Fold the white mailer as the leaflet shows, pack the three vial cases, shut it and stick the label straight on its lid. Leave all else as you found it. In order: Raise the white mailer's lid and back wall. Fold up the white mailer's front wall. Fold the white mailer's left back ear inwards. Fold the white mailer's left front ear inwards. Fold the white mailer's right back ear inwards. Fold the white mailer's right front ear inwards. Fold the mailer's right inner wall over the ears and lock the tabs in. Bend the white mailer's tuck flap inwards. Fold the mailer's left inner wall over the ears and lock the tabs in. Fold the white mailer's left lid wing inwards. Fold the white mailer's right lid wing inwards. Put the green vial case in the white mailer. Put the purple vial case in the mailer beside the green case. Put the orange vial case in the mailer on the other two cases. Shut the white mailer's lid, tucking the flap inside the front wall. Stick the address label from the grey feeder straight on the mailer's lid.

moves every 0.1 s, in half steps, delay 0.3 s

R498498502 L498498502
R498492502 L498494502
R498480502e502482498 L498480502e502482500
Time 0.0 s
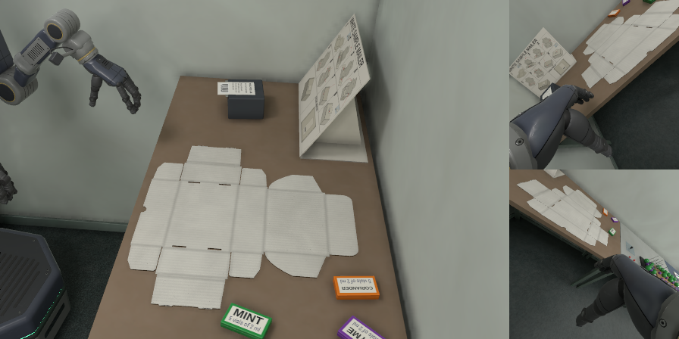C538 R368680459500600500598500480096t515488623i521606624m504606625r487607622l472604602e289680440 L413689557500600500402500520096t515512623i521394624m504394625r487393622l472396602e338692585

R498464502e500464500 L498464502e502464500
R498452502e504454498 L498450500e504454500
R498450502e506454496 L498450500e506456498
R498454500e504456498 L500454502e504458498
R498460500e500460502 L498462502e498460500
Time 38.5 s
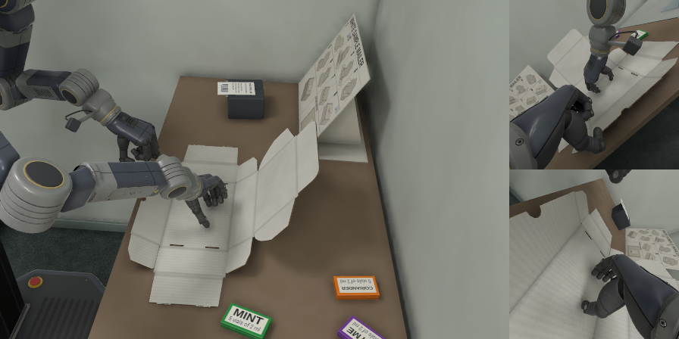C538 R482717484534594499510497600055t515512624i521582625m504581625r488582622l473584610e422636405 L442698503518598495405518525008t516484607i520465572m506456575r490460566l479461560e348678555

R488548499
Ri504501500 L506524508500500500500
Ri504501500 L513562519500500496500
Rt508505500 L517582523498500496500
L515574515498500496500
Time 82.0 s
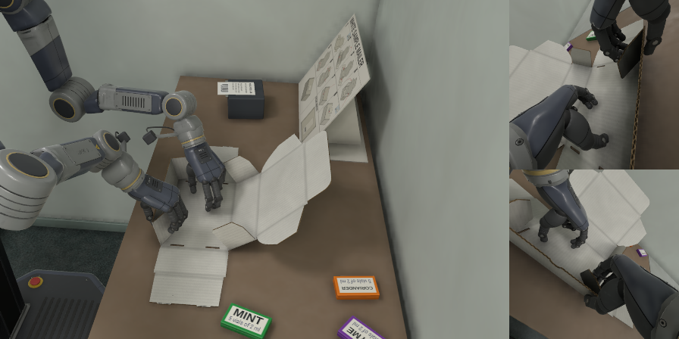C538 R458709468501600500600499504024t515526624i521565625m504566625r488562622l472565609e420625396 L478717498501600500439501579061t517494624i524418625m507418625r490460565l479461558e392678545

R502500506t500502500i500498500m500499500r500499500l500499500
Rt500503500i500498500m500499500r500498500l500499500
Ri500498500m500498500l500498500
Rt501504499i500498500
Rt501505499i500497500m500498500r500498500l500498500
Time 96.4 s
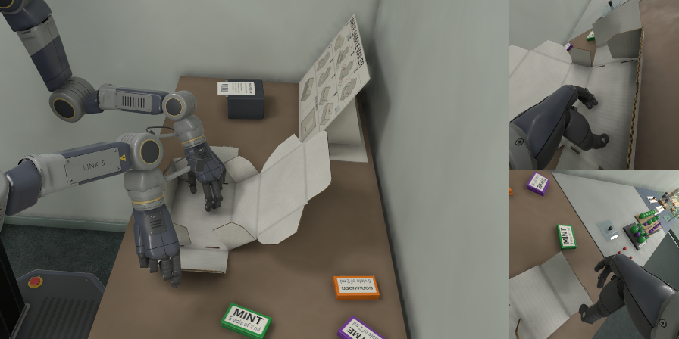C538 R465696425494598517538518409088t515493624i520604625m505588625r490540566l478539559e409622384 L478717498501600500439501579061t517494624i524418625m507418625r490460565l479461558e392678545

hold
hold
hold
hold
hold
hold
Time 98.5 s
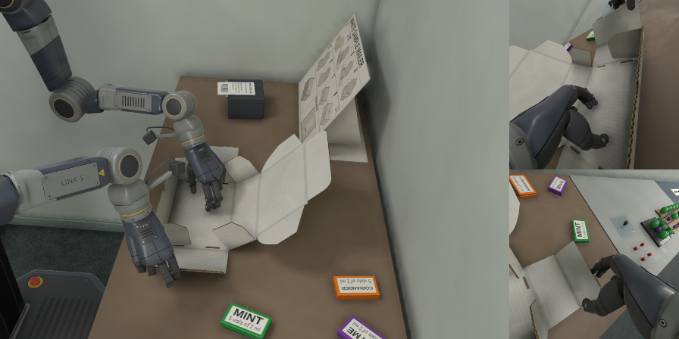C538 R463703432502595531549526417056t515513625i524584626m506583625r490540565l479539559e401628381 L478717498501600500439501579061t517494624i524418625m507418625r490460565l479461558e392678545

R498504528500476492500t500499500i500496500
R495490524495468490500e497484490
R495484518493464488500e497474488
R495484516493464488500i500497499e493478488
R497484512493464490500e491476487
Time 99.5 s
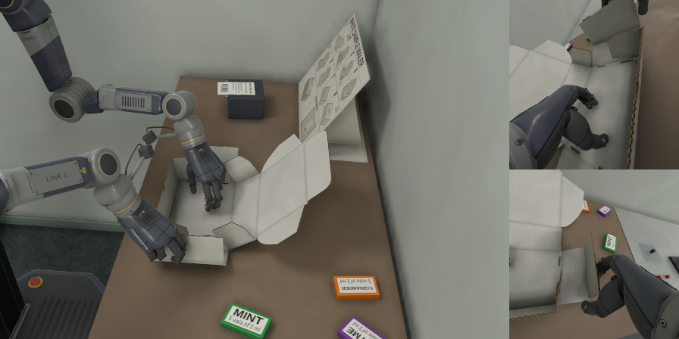C538 R461702442501596527588511453056t515511624i523583625m506582625r490540566l479539560e399623378 L478717498501600500439501579061t517494624i524418625m507418625r490460565l479461558e392678545

R501490510497464490500
R501492510497464490500
R502494508499464490500
R504496508499464490500
R504496508497464488500i501498501e500470496
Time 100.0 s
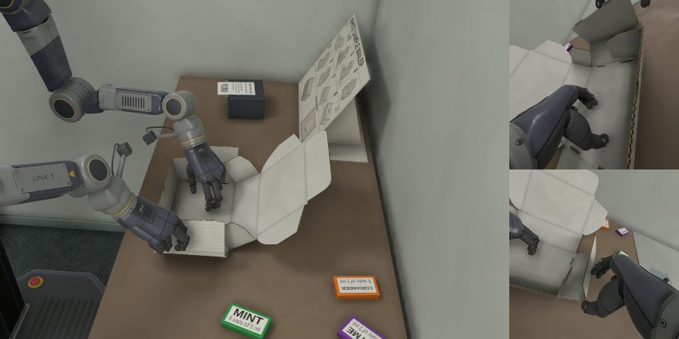C538 R461699444502597524599501486056t515511624i523582625m506582625r490540566l479539560e396616375 L478717498501600500439501579061t517494624i524418625m507418625r490460565l479461558e392678545

R504496508497464488500
R505496510499464488500i501499501
R507498510499464488500i501500500
R507498510497464488500
R507496510495464488500
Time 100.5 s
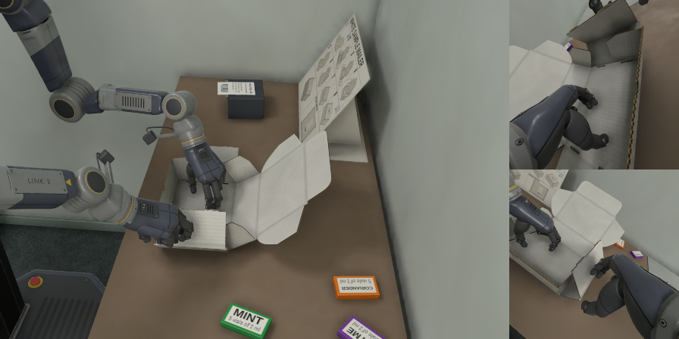C538 R462697446505597524597490520055t515511624i523581626m506582625r490540566l479539560e396609374 L478717498501600500439501579061t517494624i524418625m507418625r490460565l479461558e392678545

R509496511495464488500i501501500
R509498511495464488500
R511498511493466488500i501502500
R511498511493466488500i501502499
R511498511493466488500i501503499
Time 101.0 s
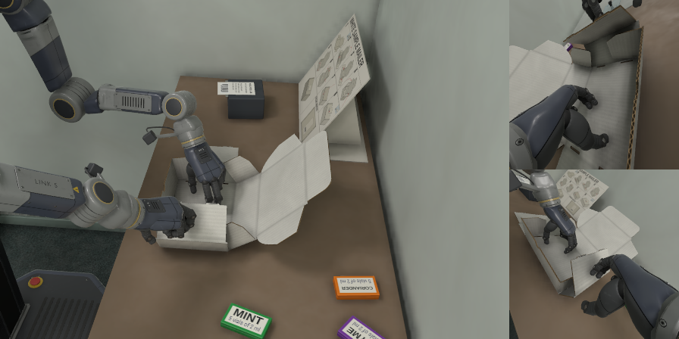C538 R464697448508597522583481552055t515511624i524580626m506582625r490540566l479539560e399604376 L478717498501600500439501579061t517494624i524418625m507418625r490460565l479461558e392678545

R511496511491466489500
R511496513491464489500i500503500
R511496513489464491500
R511496515487466491500
R513494517487466491500
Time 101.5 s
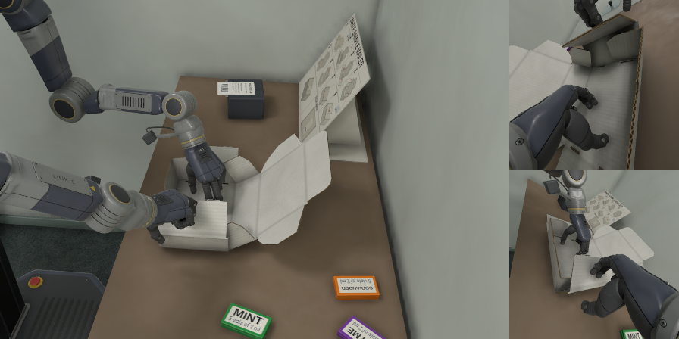C538 R467695450513597519559477578056t515511624i525582625m506582625r490540566l479539560e406599381 L478717498501600500439501579061t517494624i524418625m507418625r490460565l479461558e392678545

R513494517488466493500i500502501
R513494517486466493500
R513494517485466491500
R511494515488470493500
R507498510492482496500i500502500
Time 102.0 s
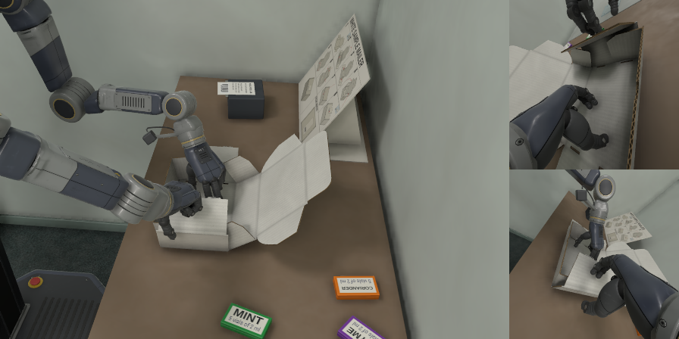C538 R470694454516598511525486596056t515511624i524583626m506582625r490540566l479539560e415593389 L478717498501600500439501579061t517494624i524418625m507418625r490460565l479461558e392678545

hold
hold
R500500502500500500500i500501500
Lt499495501i500503501m500502501
Lt499488500i500506500m500506500r500500499
L492530506t499479499i499510500m499510499r500500497l500499498
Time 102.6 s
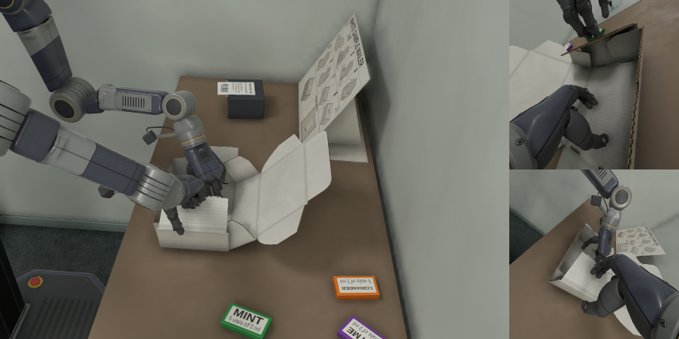C538 R471693455518598508513490599056t515511624i524583626m506582625r490540566l479539560e418591394 L478717498501600500439501579061t517494624i524418625m507418625r490460565l479461558e392678545

Lt500471497i499513499m499513498
L490524507r500500497l501500497
Ri500500499 L488488507t500479498i499510499m500501500r500500497l501499498
L486446507t500496500i499505500m500496501l500499498
L493406512t499518503i501492501m501489502r500500505l500500504
L495402522500502498500i501491501r499499504l500501505
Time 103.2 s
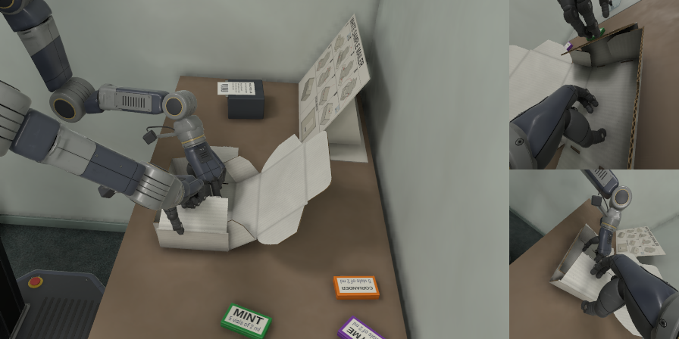C538 R471693455518598508513490599056t515511624i524583626m506582625r490540566l479539560e418591393 L477717498500600500439500579029t516471622i523424625m506431623r490460562l479460556e392679545

Ri500501501 L497442518r499499504
L500482508r500500502
hold
hold
hold
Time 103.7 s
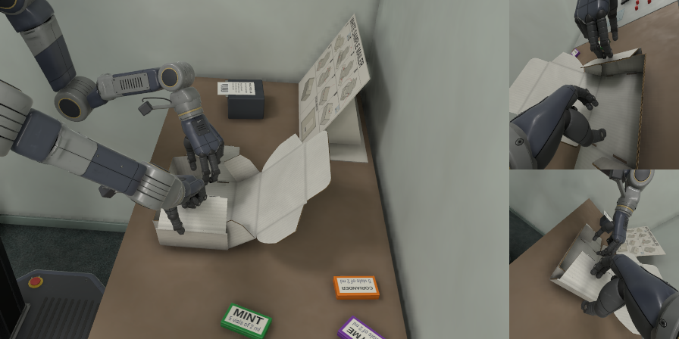C538 R471693455518598508513490599056t515511624i524582625m506582625r490540566l479539560e418591393 L476699502501600501440500580051t515486625i524420625m507421625r490459565l479461559e395677545

R498498502 L509484513502512492500
L520470525505524486500
Ri500501500 L524466529505526484500
L524470529505528484500
L526478527505530482500
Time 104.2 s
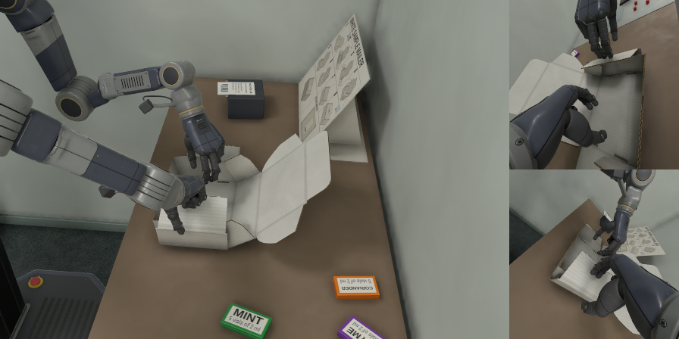C538 R471693455518598508513490599056t515511624i524582626m506582625r490540566l479539560e418590393 L478697503505600502445501583052t515487625i524420625m507420625r490460566l479461560e397676546

L526486525505530480500
R498500500 L526492525507530480500
L528492524507530480500
L527492522505530480500
L528492524505532480500
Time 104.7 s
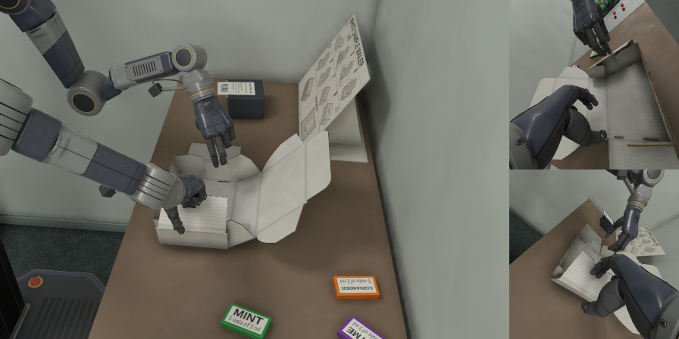C538 R471693456518598508513490599056t515511624i524582625m506582625r490540566l479539560e418590393 L486691510522597503470504595052t515487625i524420625m507420625r490460566l479461560e403674549

Ri500501500 L528492524507532480500
L525492523505528482500
L515496515503518488500
hold
hold
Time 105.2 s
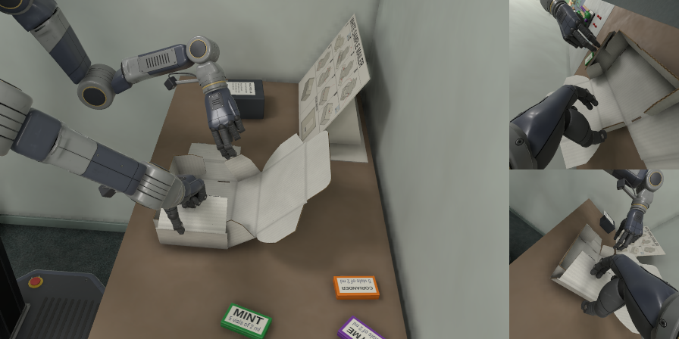C538 R471693455518598508513490599056t515511624i524582625m506582625r490540566l479539560e418590393 L496689517542591498502501600052t515487625i524420625m507420625r490460566l479461560e409670552

hold
hold
hold
L494496500
hold
hold
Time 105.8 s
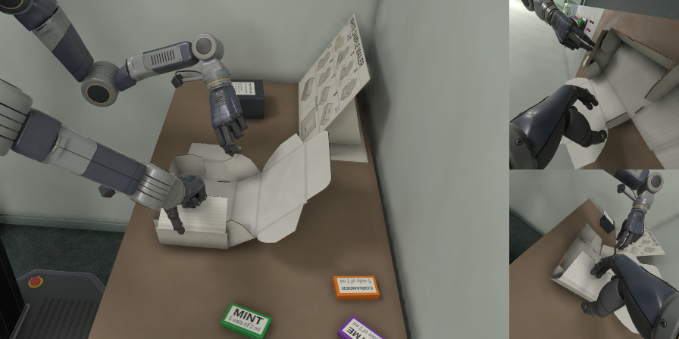C538 R471693455518598508513490599056t515511624i524582625m506582625r490540566l479539560e418590393 L496688518544590498505500600052t515487625i524420625m507420625r490460566l479461560e409670552

hold
L502510506500502500500t500494499i500505500m500505500
L506520508500504500500
L506524506i500505500m500505500
L504528504500502500500t500496500i500505500m500505500
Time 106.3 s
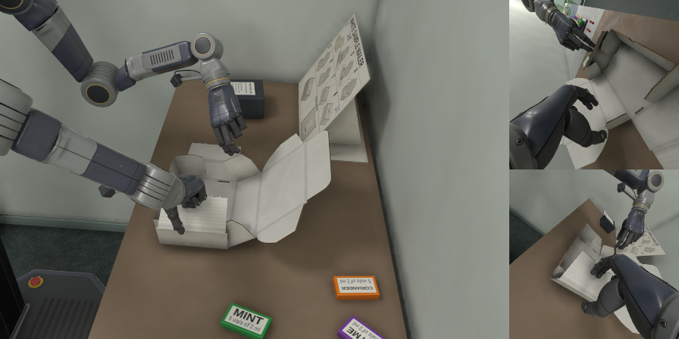C538 R471693455518598508513490599056t515511624i524582625m506582625r490540566l479539560e418590393 L496690518544590498506500600047t515484624i524422625m507423625r490460566l479461560e409670553

L504530502i500505500m500505500
L504530500t499497500i500505500m500505500
L504528500t499497500i500505500m500505500
L504526500t500497500i500505500m500505500
L502520500t500497500i500505500m500505500
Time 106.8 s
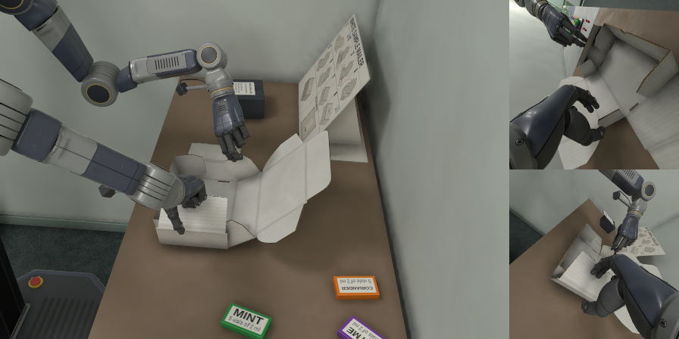C538 R471693455518598508513490599056t515511624i524582625m506582625r490540566l479539560e418590393 L498697519544590497508500600035t515479624i524429625m507430625r490460566l479461560e409670553

L500516500t500496500i500505500m500505500
L500512502t500496500i500505500m500505500
L500510502t500496500i500505500m500505500
L500506500t500496500i500505500m500505500
Ri501501500 Lt500496500i500505500m500505500
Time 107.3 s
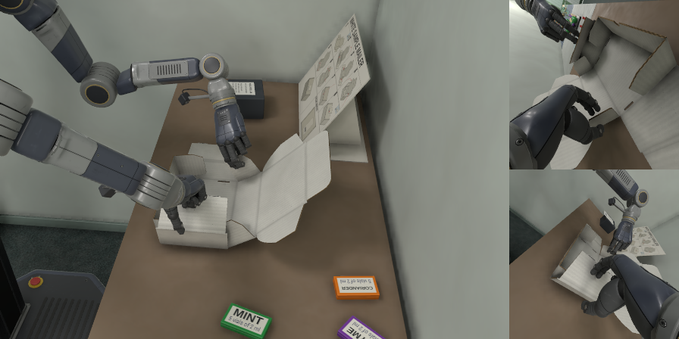C538 R471693455518598508513490599056t515511624i524582625m506582625r490540566l479539560e418590393 L499703518544590497508500600022t515474624i524437625m507437625r490460566l479461560e408671552

Lt500496500i500506500m500505500
Lt500496500i500506500m500505500
Lt500496500i500506500m500505500
L498498502t500496500i500505500m500505500
Lt500496500
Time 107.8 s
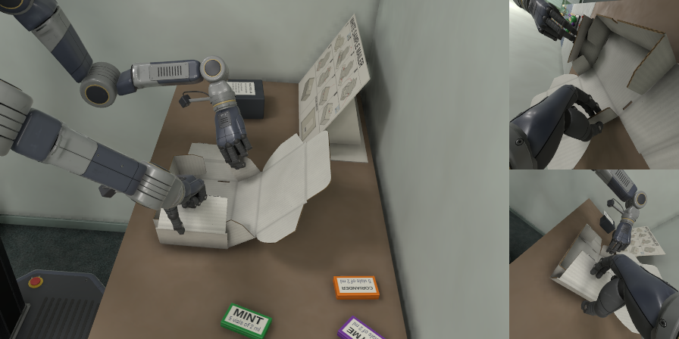C538 R471693455518598508513490599056t515511624i524582625m506582625r490540566l479539560e418590393 L500704518544590497508500600009t515469624i524445626m507445625r490460566l479461560e408671552

Ri500501500 Lt500495500
Lt500495499i499504499m499503499
Lt501484494i497510496m499508495r500500498l500500498
Lt503474488i495515493m498513492r500500497
Lt504471486i495516493m498514491l501500497
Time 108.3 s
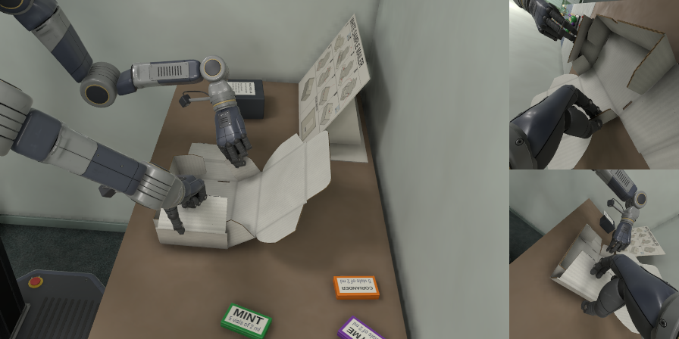C538 R471693455518598508513490599056t515511624i524583625m506582625r490540566l479539560e418590393 L500703518544590497508500600001t515465625i524449626m507449626r490460566l479461560e408671552

Ri499500500 Lt504471486m497514492r500500497
Lr500500497l501500498
Li497516493m497514492l500500498
Lr500500497l500500498
hold
